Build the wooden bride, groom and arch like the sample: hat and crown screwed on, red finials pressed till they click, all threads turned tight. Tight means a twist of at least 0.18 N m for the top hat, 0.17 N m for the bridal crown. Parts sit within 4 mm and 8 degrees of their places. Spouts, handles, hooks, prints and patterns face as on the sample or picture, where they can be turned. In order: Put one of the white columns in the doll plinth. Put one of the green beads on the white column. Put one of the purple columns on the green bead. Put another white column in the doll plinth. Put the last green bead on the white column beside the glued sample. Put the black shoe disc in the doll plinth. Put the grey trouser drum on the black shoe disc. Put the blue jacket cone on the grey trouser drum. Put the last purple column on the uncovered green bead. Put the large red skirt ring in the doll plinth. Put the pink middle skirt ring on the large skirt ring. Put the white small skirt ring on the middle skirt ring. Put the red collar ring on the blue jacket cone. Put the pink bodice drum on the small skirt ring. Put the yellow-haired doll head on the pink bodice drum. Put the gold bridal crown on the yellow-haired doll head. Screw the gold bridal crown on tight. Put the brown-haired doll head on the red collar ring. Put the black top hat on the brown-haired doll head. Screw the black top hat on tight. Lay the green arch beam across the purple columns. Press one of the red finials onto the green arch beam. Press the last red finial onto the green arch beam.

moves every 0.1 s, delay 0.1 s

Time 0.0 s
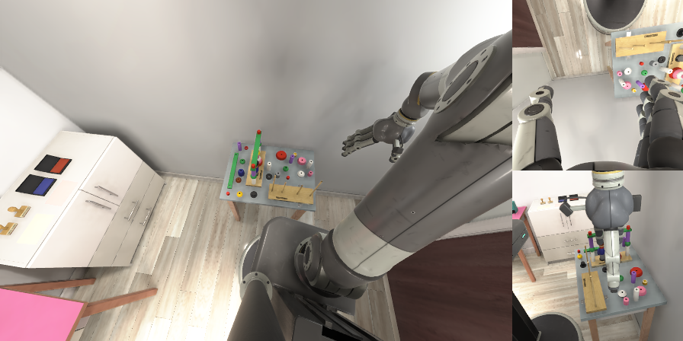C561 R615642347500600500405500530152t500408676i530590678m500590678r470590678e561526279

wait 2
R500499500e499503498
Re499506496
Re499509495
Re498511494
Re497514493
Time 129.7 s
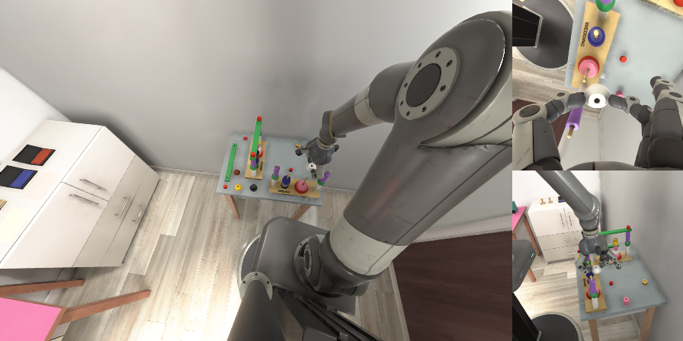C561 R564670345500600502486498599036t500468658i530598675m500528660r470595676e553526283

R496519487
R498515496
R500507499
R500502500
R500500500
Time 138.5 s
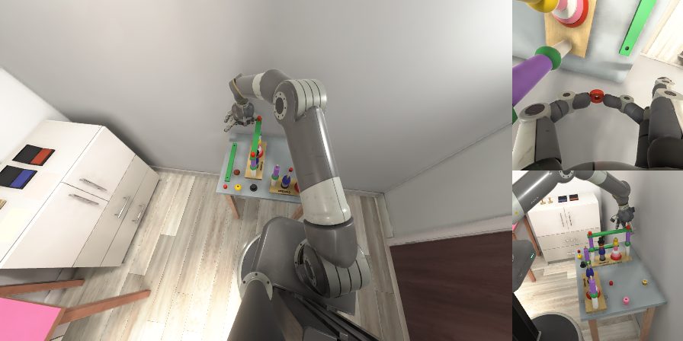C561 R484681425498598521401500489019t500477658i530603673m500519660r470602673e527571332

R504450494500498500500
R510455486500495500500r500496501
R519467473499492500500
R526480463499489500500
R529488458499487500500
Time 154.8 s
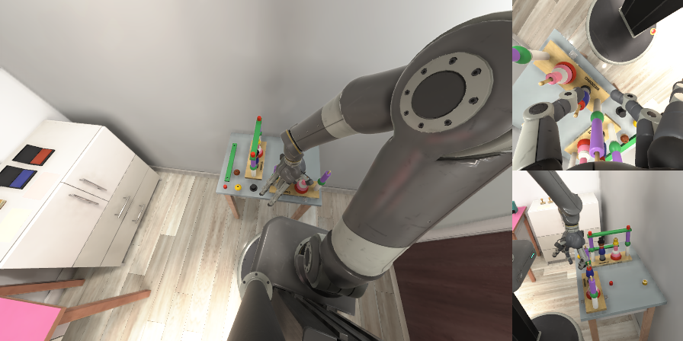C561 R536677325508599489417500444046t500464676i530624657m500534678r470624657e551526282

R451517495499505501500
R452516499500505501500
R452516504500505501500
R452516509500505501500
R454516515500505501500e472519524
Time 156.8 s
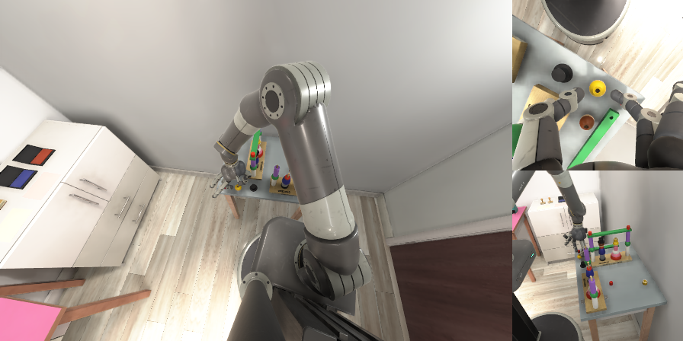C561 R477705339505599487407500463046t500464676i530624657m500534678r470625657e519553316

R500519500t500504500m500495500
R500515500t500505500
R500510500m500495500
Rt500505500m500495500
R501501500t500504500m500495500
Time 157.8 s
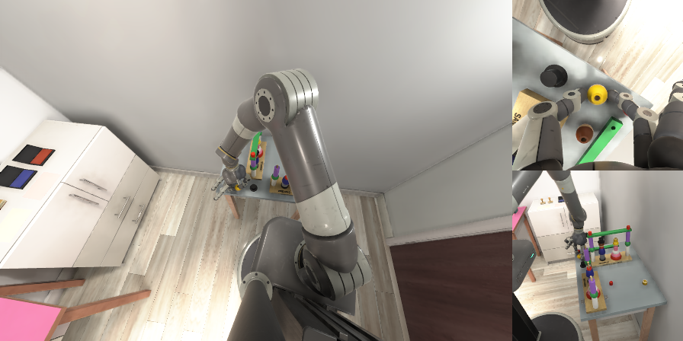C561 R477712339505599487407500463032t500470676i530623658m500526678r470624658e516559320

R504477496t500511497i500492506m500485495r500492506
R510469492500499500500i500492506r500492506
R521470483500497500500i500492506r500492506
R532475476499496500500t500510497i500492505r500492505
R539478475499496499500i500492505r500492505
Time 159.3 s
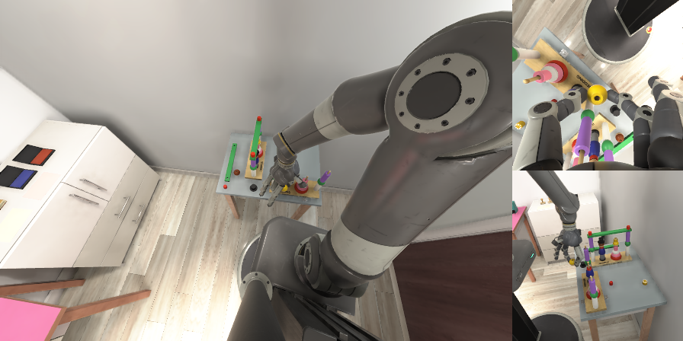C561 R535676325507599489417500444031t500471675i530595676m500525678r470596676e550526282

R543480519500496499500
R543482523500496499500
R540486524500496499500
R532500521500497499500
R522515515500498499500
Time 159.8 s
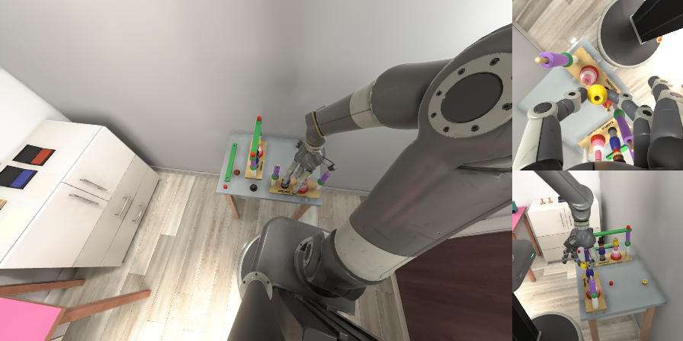C561 R558667337508599490422500438031t500471675i530595676m500525678r470596676e556524277

R512518508
R503514503e501505512
Re497502506
hold
R500500500500500500500
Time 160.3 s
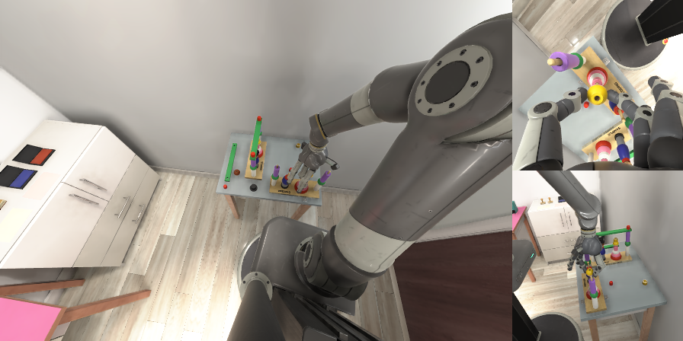C561 R562673340509599489423500437031t500471675i530595676m500525678r470596676e559528285

hold
hold
hold
hold
R501501499501500499500
R501502499
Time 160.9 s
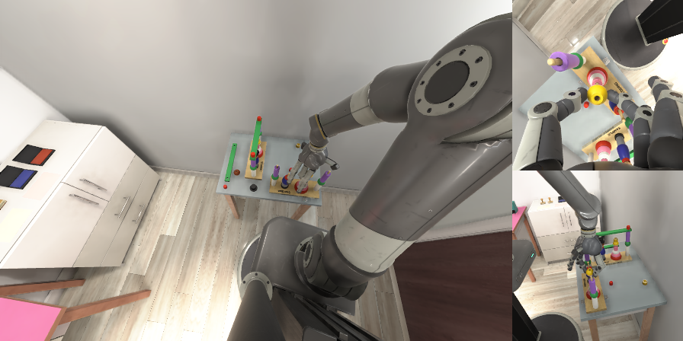C561 R562674340509599490423501437031t500471675i530595676m500525678r470596676e559528285

R500504499502500499500
R500506500
R500508500
R500510500
R500516500
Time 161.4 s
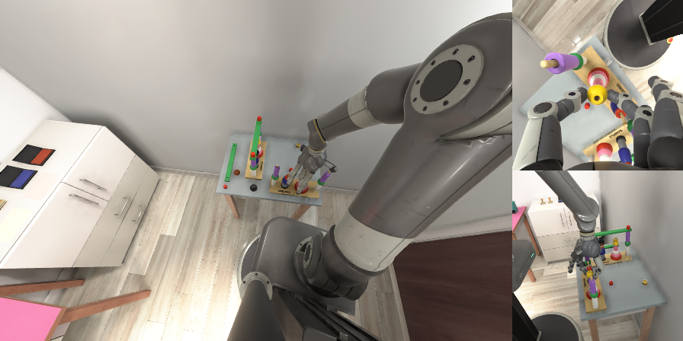C561 R562677339510599491423503437031t500471675i530595676m500525678r470596676e559528287

R500520500t500507498m500489497r500499500
R500517500t500503499m500496499r500499500
R500511500t500499500m500501500r500501500
R500505500t500498500m500502500r500501500
Rt500496500m500503500
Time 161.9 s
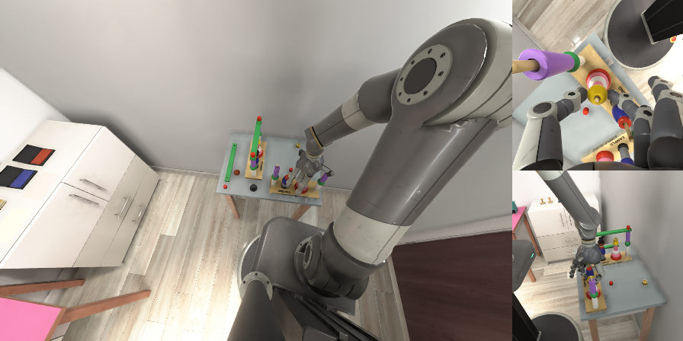C561 R562685339510599491423503437033t500470676i530595676m500527678r470596676e560532294

Rt500495500m500504500
Rt500495500i500514492m500505500r500514492
Rt500497500i500519489r500517490
R500499500i500523485r500516490
R500493500500500499500i500517488r500515490
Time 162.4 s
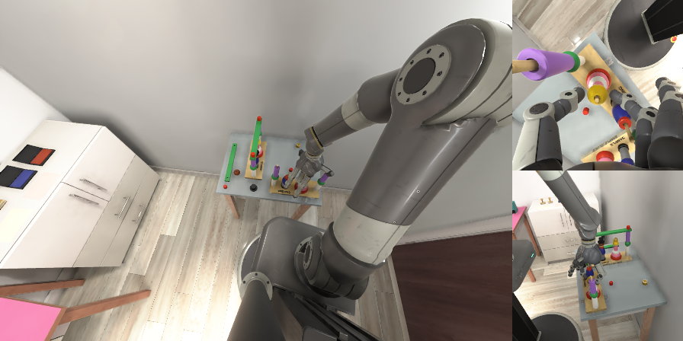C561 R562685339510599492423503437044t500465676i530609669m500532678r470609669e560532294

R500485500t500504500i500513490m500496500r500514489
R500472502t500502500i500506495m500495499r500510492
R501463508500501501500t500503500i500504497m500497500r500506495
R502463520501504502500t500502500i500501499m500496499r500502498
R503470533502506502500t500506499i500496504m500492498r500497503
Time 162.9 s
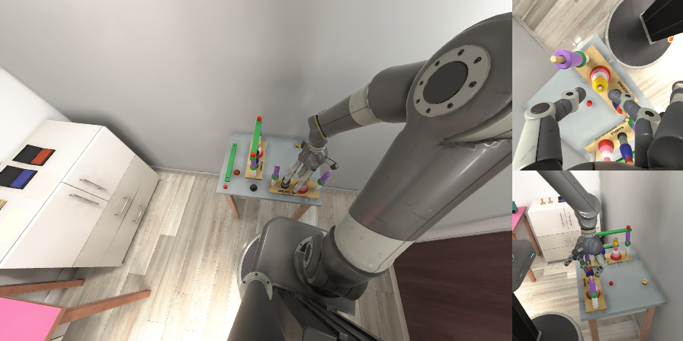C561 R563672342510599492422503438038t500467676i530624657m500529678r470624657e559528286

R504484544502507502500t500501500i500499500m500498500r500500499
R503498548502508503500i500501499m500502501r500501499
R503512546503508503500
R504523543504507502500i500503497
R504528540504507502500i500505496
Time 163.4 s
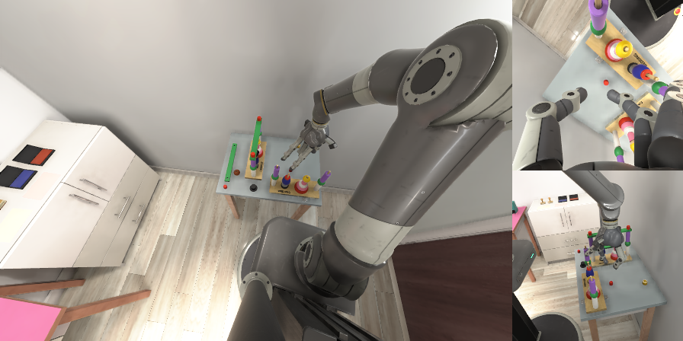C561 R564669366505600495414502450035t500469675i530621660m500528678r470625657e562532294

R503530540503507502500m500501500
R503531539504506502500i500504496
R503531539504506502500i500501499
R503530539504507501500
R503531539504507501500
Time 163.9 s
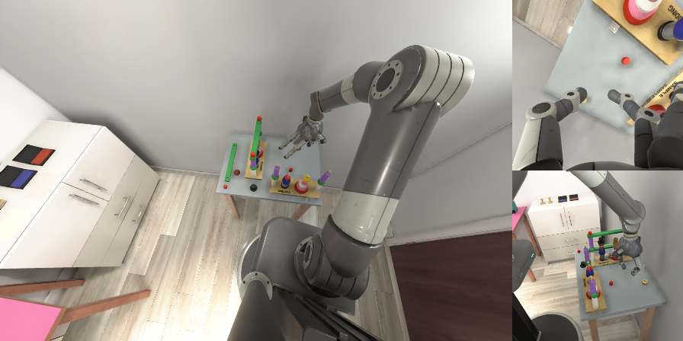C561 R566685388500600500408500462036t500469675i530625656m500529678r470625657e568547314

R503531539504506502500
R503529537504506501500
R503526531504505501500
R501523524504504501500
R501518514
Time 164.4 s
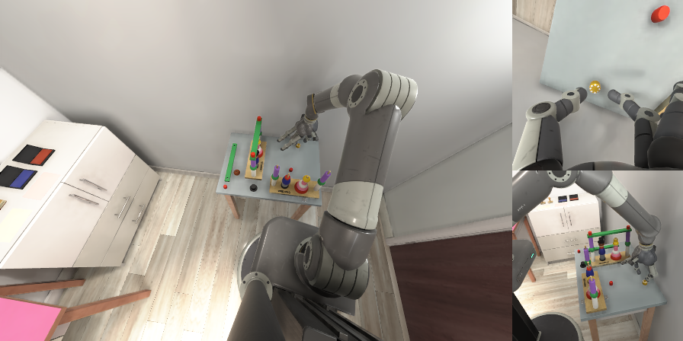C561 R567701408498600505404500472036t500469675i530625657m500529678r470625657e570565329

R500512505
R500506501
hold
hold
hold
hold
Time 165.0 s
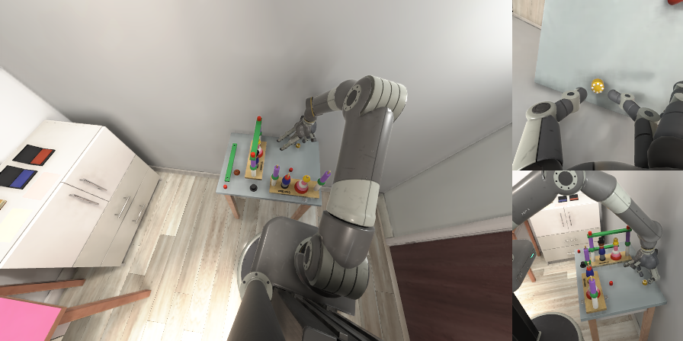C561 R567706410498600507404500473036t500469675i530625657m500529678r470625657e570571332

R500504500
R500508500
R500512500e496507505
R500514500t500503500m500496500
R500513500t500504500m500495500
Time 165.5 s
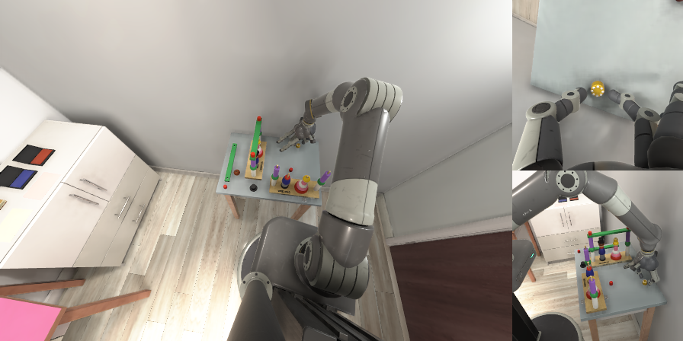C561 R567710411498600507404500473036t500469675i530625657m500529678r470625657e569573333

R500508500m500495500
R500503500t500504500m500495500
Rt500504500m500495500
Rt500504500m500495500
Rt500499500m500499499
R500499500t500503499i500497502m500493497r500498502
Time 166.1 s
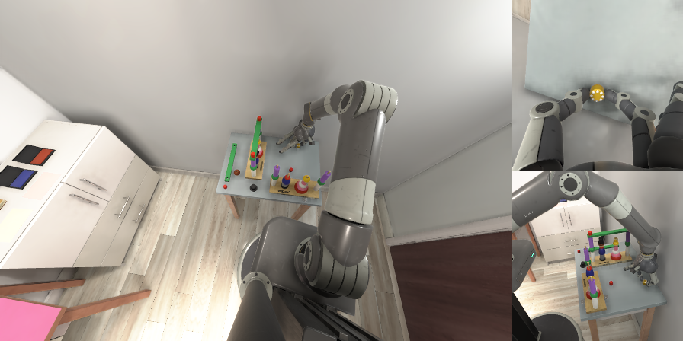C561 R567713411498600507404500473024t500474676i530625657m500522678r470625657e569575335

R500495500t500508498i500493506m500486495r500493506
R500489499500501500500t500512496i500493506m500483494
R500479496500502500500i500492506r500492506
R499470490500504500500i500492506m500484494r500492506
R498468478500509500500i500492506r500492506
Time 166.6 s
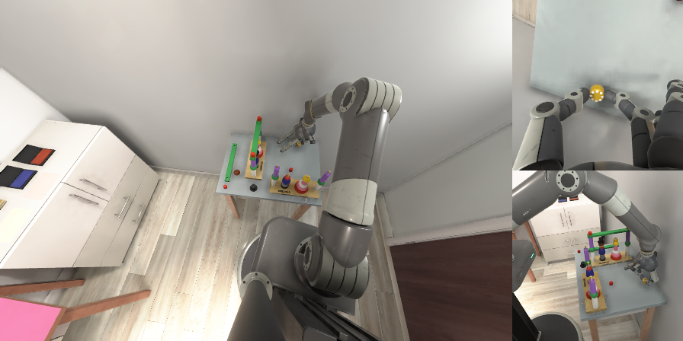C561 R567708410498600507403500475022t500475675i530618663m500520677r470618663e569571332

R498470466500513500500i500492505r500492505
R497471461499515500500i500492505r500492505
R497472459499516500500i500492505r500492505
R497473459499517500500i500492505r500492505
R497472459499517500500i500492505r500492505
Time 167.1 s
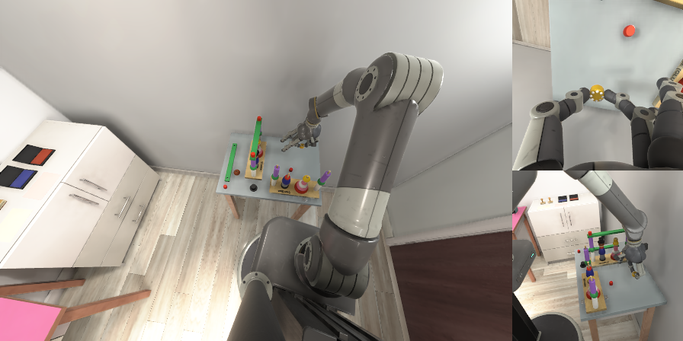C561 R566691392500600508400500499022t500475675i530606671m500520677r470606671e564550318

R497472459499516500500
R497472459499516501500
R497472459499517501500
R497473459499517500500i500500499
R497473459499516500500
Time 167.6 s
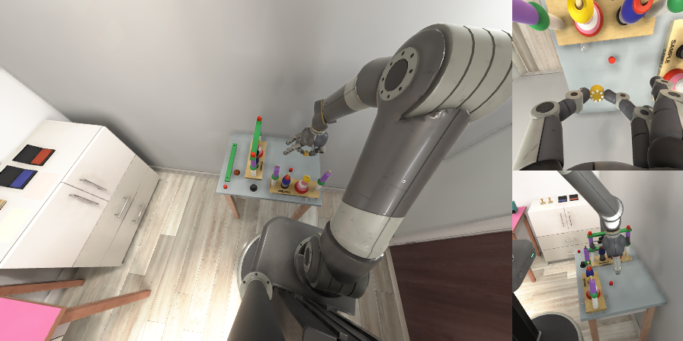C561 R564675369502600508405499531022t500475675i530598676m500520677r470598675e558533297

R497473459498516500500
R497474459498517500500i500497501r500500499
R497479461499516500500
R498494468499513500500
R499509476499510500500r500497501
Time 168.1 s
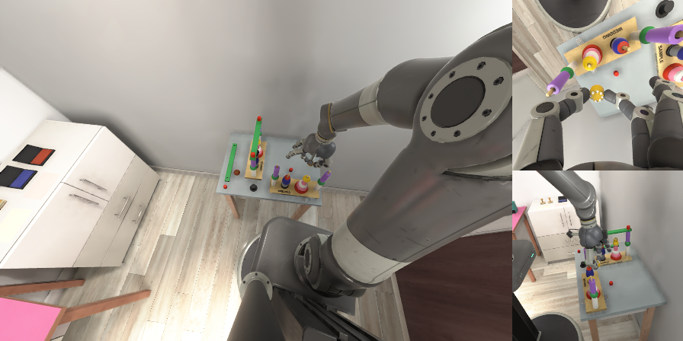C561 R563661347504600507419499559022t500475675i530596676m500520677r470598675e552523272

R499514488499506500500
R500512495
hold
R500502500
hold
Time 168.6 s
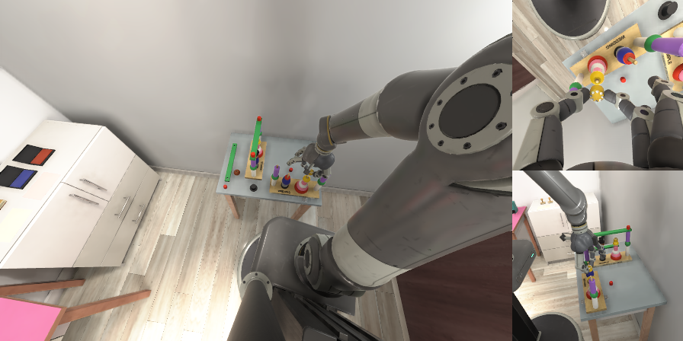C561 R562666339505600505425500567022t500475675i530595676m500520677r470595676e552523271

hold
hold
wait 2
R500505500
R500511500
R501516500499500500500
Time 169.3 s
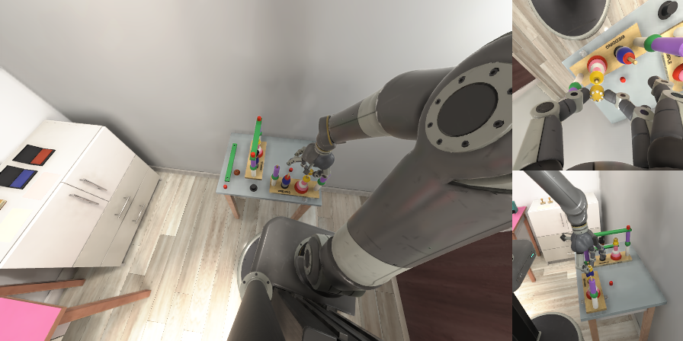C561 R562667340505600505425500567022t500475675i530595676m500520677r470595676e552523272

R500517500
R500514500
R500510500
R500507500
R500506500
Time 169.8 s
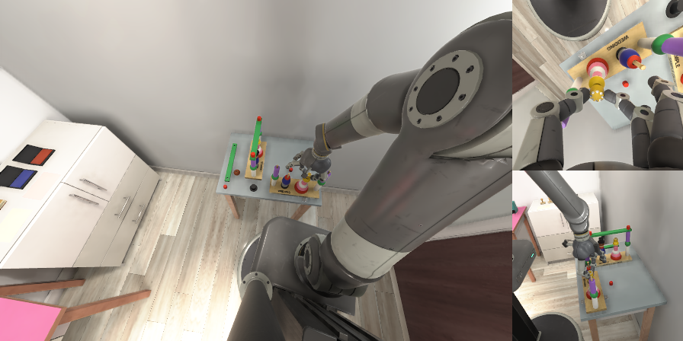C561 R562675340505600504425501567022t500475675i530595676m500520677r470595676e553525280

R500504500500502500500
R500501500500505500500
R500501500500509500500
R500501500500513500500
R500501501500515500500
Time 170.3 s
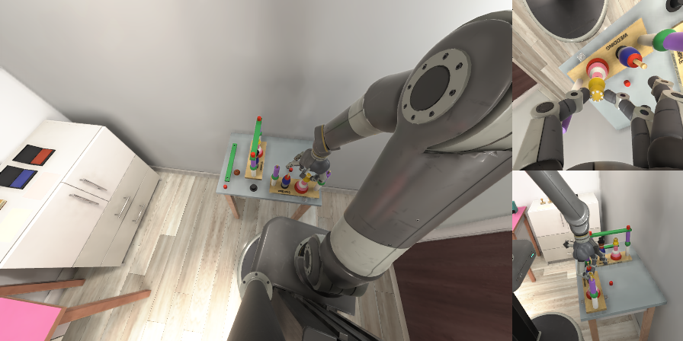C561 R562676340505600504431501572021t500475675i530595676m500520677r470595676e553526281

R500501501500516500500
R500501501500516500500
R500501501500516500500
R500501501500516500500
R500501501500516500500t500511496m500485495
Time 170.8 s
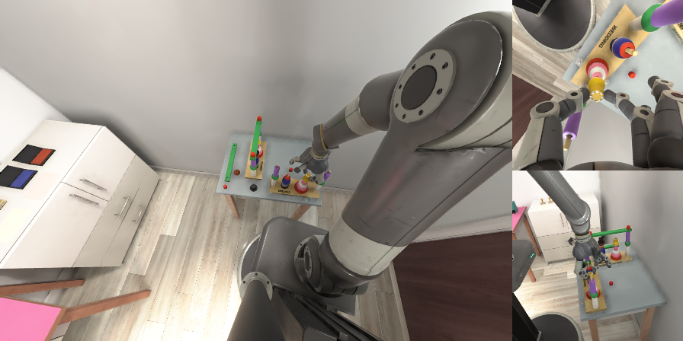C561 R562676340506600503455501589021t500475675i530595676m500520677r470595676e551526282

R500501500500514500500
R500501500500511500500
R500501501500507500500
R500501501500504500500
hold
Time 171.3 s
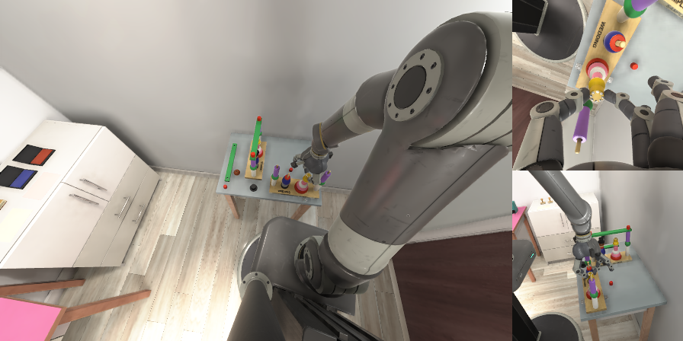C561 R563676340507600501478501597021t500475675i530595676m500520677r470595676e550526283

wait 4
R500500500
hold
hold
hold
R500500500
hold
hold
hold
R500501500500502500500t500508498m500489497
R500502500499504501500t500502499m500497499
R501503500499506503500t500499500m500501500
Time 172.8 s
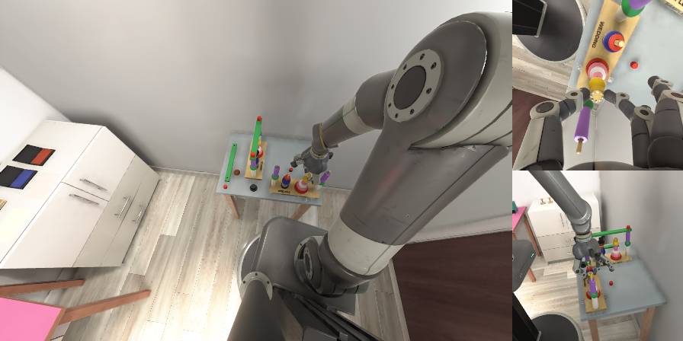C561 R563676340507600501480500598021t500475675i530595676m500520677r470595676e550526283

R501504500500508504500t500498500m500502500
R501504500500509503500t500497500m500503500
R501503500500508503500
R501502500500505502500t500498500
R501501499500499501500t500501500i500510495m500502500r500510495
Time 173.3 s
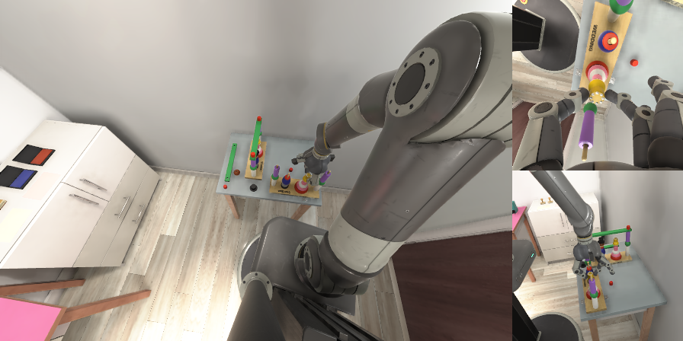C561 R563678340501600500493500600028t500472675i530595676m500523678r470595676e552527285

R500500500500480501500t500501500i500519489r500519489
R500500500500460501500t500503501i500529481m500497501r500528481
R501500500500452500500t500503501r500522485
R500500500500458500500t500504500i500513490m500497500
R499500500500495500500t500506498i500502499m500490496r500502498
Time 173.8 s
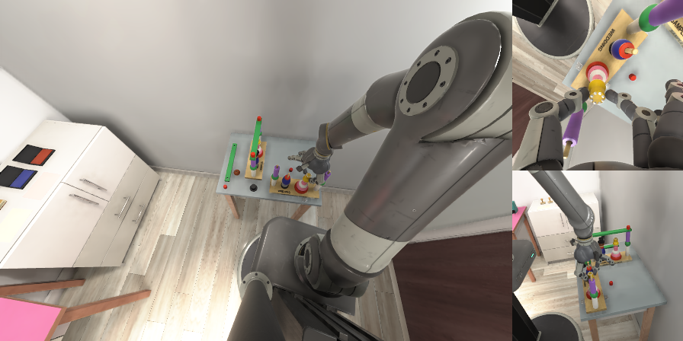C561 R563678340500600500447500585026t500474676i530621660m500523678r470620661e555527285

R500500500500534500500t500510496i500493506m500483493r500494505
R500500500500551500500m500484494r500490508
R500499500500554500500t500510497i500492506r500492506
R500499500500554500500t500511497i500492506m500483494r500495504
R500499500500553500500t500508497i500495504m500487495
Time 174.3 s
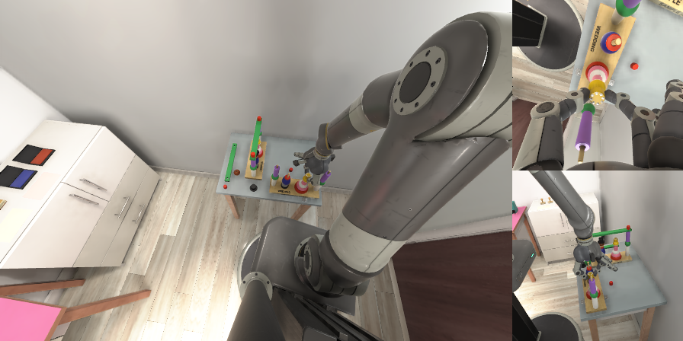C561 R563678340500600500496500600021t500476675i530617663m500521677r470611668e553527285

R500499500500553500500t500503499i500501499m500496499r500503498
R500499500500546500500t500499500i500505496m500501500r500504497
R499499500500508500500t500498500i500505496m500502500
R499499500500466500500t500497500m500503500
R500500500500448500500
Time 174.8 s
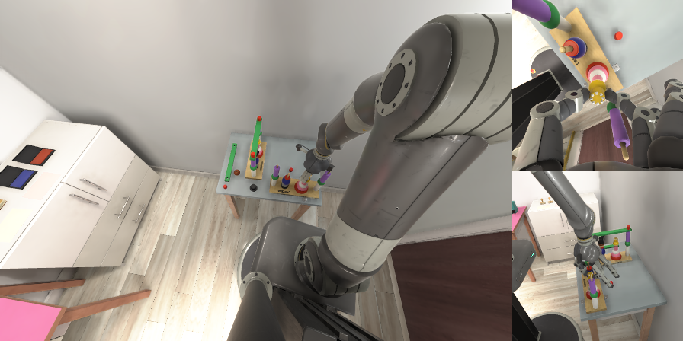C561 R563678340500600500564500577025t500474676i530617664m500523678r470611668e549527286

R501500500500446500500t500499500m500501500
R501500500500447500500i500503498m500501500r500507495
R500500500500447500500t500504500i500507494m500497500r500515488
R500500500500446500500t500503499i500505496m500495498r500513489
R500500500500454500500t500512496i500500499m500481493r500506495
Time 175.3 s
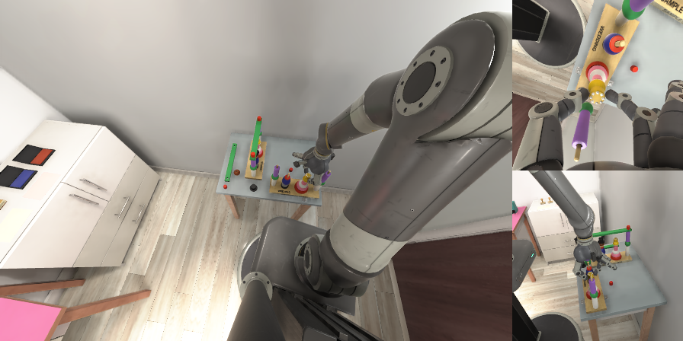C561 R563678340500600500468500595028t500473676i530621660m500524678r470615665e554527285

R500500500500493500500t500502499i500502498m500496499r500504496
R500500499500534500500t500510497i500499500m500485495r500497502
R500499499500551500500t500518494i500492506m500474489r500493505
R500500500500554500500t500521492i500492506m500469486
R500500500500554500500i500492506r500492506
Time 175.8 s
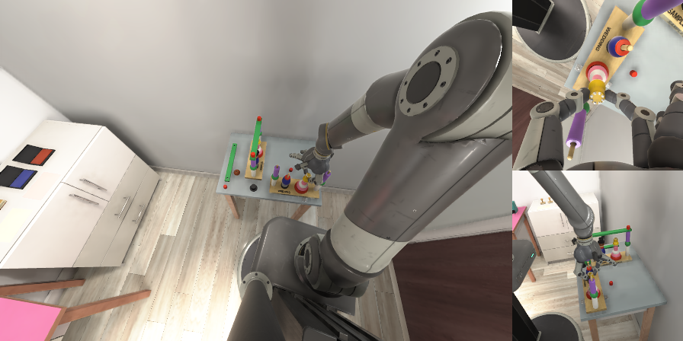C561 R563678339500600500475500597021t500476675i530620660m500520677r470620661e554527285

R500499500500554500500t500514495m500478491
R500499500500553500500t500505499i500501499m500493498r500501500e487500501
R499499500500546500500t500499500i500504497m500501500r500504497
R499500500500507500500t500498500m500502500
R500500500500466500500t500497500i500503498m500503500
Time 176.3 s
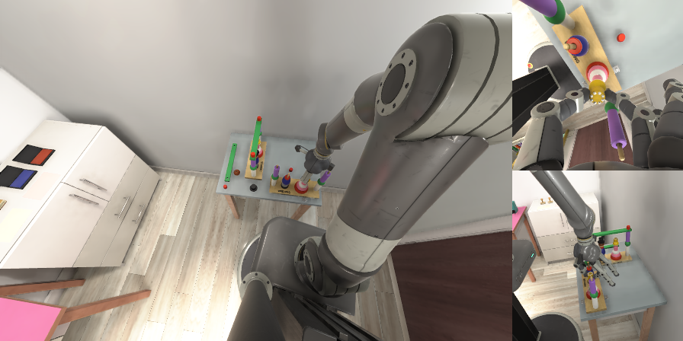C561 R563678339500600500568500574022t500476675i530615664m500521677r470616664e548527286

R501500500500449500500
R500500500500446500500t500499500m500500499r500501499
R500500500500446500500i500501499m500500499r500502499
R501500500500446500500t500503501i500507495m500498501r500507494
R500500500500447500500t500506498i500504497m500492498r500504497
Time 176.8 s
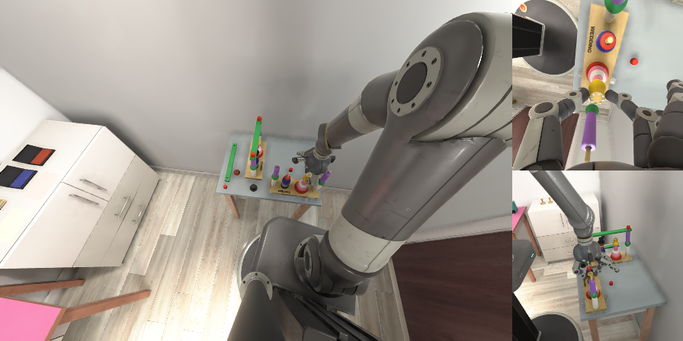C561 R563678340500600500488500599027t500473675i530618662m500523677r470618662e553527285

R500500500500455500500t500502500i500505496m500500501r500505496
R500500500500493500500t500506498i500499500m500492498r500501500
R500500500500534500500t500513496i500494505m500481493r500493505
R500499500500551500500t500520492i500492506m500470486r500493506
R500499500500554500500t500518493i500492506m500473488r500492506
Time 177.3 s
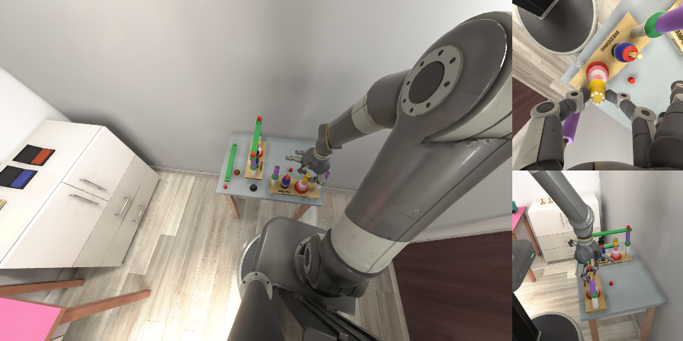C561 R563678340500600500455500589022t500476675i530621659m500521677r470622659e555527285

R500499500500554500500i500492506m500475490r500492506
R500499500500554500500t500512496i500495503m500482494r500495504
R500499500500553500500t500504499i500501499m500494498r500501499
R500499500501549500500t500499500i500505497m500501500r500505496
R500499500501530500500t500498500m500502500r500505496
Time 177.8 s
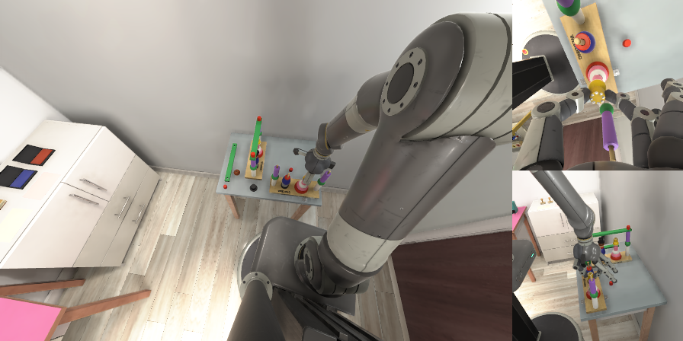C561 R563678339500600500555500584021t500476675i530612666m500521677r470613666e550527286

R500500501500510500500t500497500m500503500
R500500501
R500500500
R500500499500496500500
R500500499500477500500t500499500i500502498m500501500r500502498
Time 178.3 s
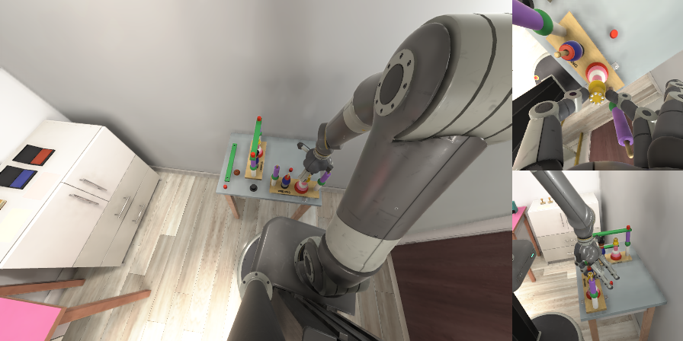C561 R563678340500600500575500566028t500473676i530617663m500524677r470618663e548527286

R500500500500456500500i500504496m500502500r500504497
R500500500500447500500t500499500i500506495r500505496
R500500500500447500500r500505496
R500500500500447500500i500504497
R500500500500446500500t500504500m500497501r500502498
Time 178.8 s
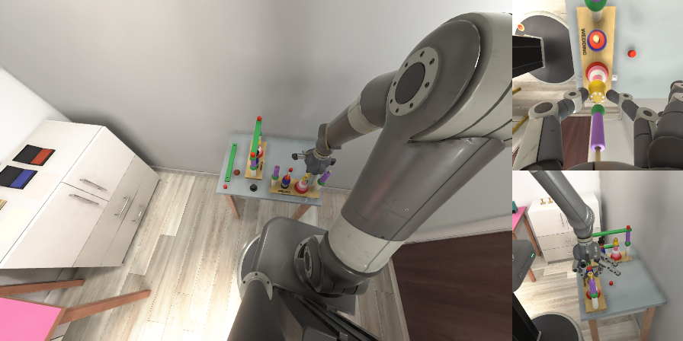C561 R563678340500600500509500600030t500472676i530623658m500526677r470623659e552527285

R500500500500447500500i500501499
R501500500500455500500t500504500m500496500
R501500500500493500500t500503499m500496498r500500501
R500500500500534500500t500508497i500497502m500487495r500494505
R499499500500551500500t500511496i500493506m500482493r500493506e487500502
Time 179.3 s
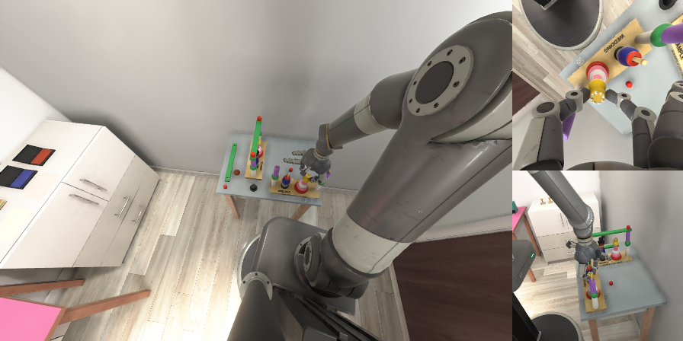C561 R563678340500600500440500580024t500475676i530623658m500523678r470625657e556527285

R500499500500554500500t500514495i500491507m500480492r500490508
R500499500500554500500t500514495i500492506m500479492r500493505
R500499500500553500500t500511496i500496503m500485494r500498502
R499499500500553500500t500503499i500502499m500495498r500504497
R499499500500546500500t500499500i500505497m500501500r500508495
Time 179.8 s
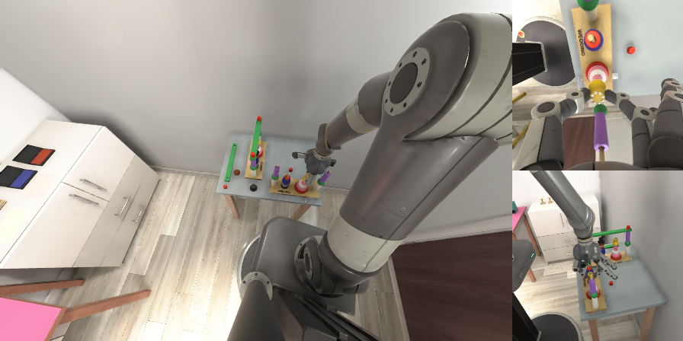C561 R563678339500600500536500593021t500476675i530612667m500520677r470608670e550527286

R500499500500507500500t500497500m500502500r500507495
R500499501500466500500t500497500m500503500
R500500500500449500500t500497500m500502500
R500500500500446500500t500499500i500500501m500501500
R500500500500446500500i500501499r500501499
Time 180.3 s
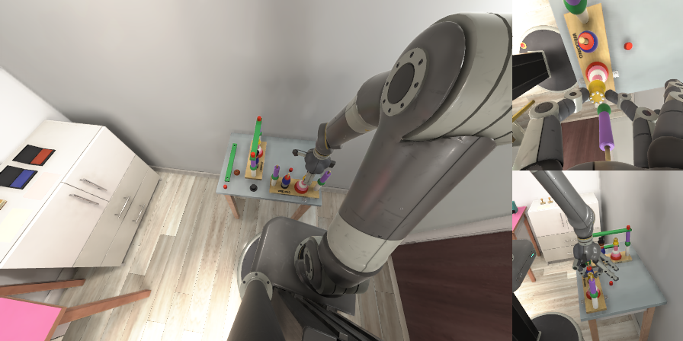C561 R563678340500600500529500596028t500473675i530616664m500524677r470616664e551527286

R500500500500447500500t500503500i500508493m500498501r500509492
R501500499500447500500t500503499i500507494m500496499r500508493
R501500500500454500500t500512496i500506495m500482494r500505495
R500500500500493500500t500502500i500506495m500496499r500505495
R500500500500534500500t500511497i500500499m500482494r500502498
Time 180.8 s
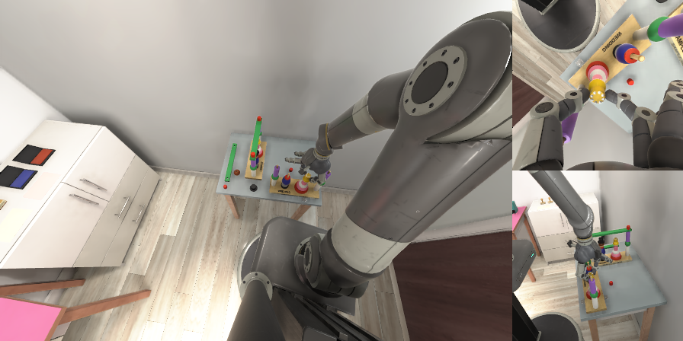C561 R563678340500600500436500577023t500475675i530622660m500522677r470620661e556527285

R499499499500551500500t500519493i500496503m500470487r500499500
R499500499500554501500t500522491i500492506m500467484r500496503
R499500500500554501500t500521492i500492506m500469486r500494504
R499499500500554500500t500515495i500495503m500478491r500498501
R499499500500553500500t500505499i500502499m500492498r500503498
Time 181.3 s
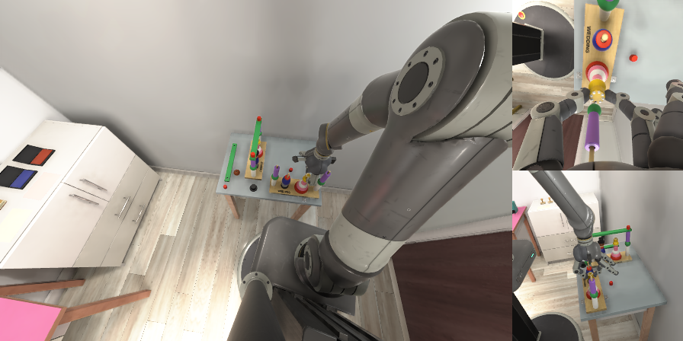C561 R563678340500600500516500599020t500476675i530616664m500520677r470611668e552527285

R499500500500546500500t500499500i500506496m500501500r500508494
R499500501500508500500t500498500m500502500r500508494
R499500501500467500500t500497500m500503500
R500500501500449500500
R500500500500446500500t500499500m500500499
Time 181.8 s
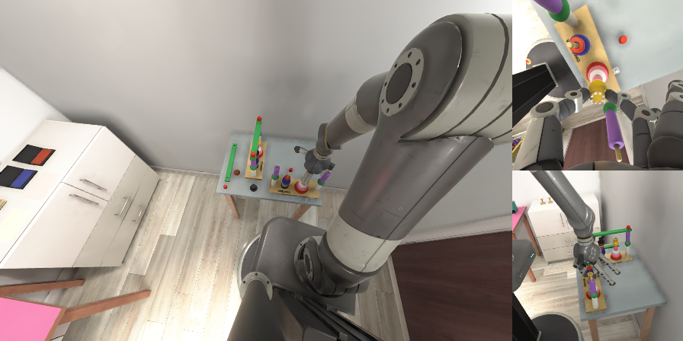C561 R563678339500600500549500587026t500474675i530620661m500523677r470611668e550527286

R500500500500446500500i500502498m500501500r500508494
R500500500500446500500t500503501i500505496m500498501r500514489
R501499500500447500500t500503499i500503497m500496499r500512490e506500498
R501499500500455500500t500512496i500497502m500481494r500505496
R500500500500493500500t500520492i500493506m500471487r500497502
